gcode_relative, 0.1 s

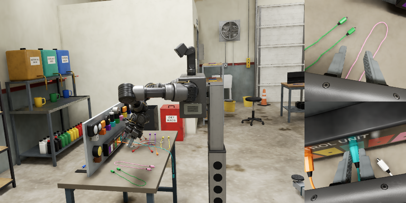R 645 -233 895, 59 -3 -80, -5 -100 0, 15. L 476 201 985, 50 0 -86, 0 -100 0, 33. Base. Camera 22 1906 1584, 16 -97 -17, -99 -15 -5

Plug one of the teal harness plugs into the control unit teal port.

T1 G91 G1 X1.7 Y-0.8 Z-0.2 A0.0 B0.0 C0.0 S7.5
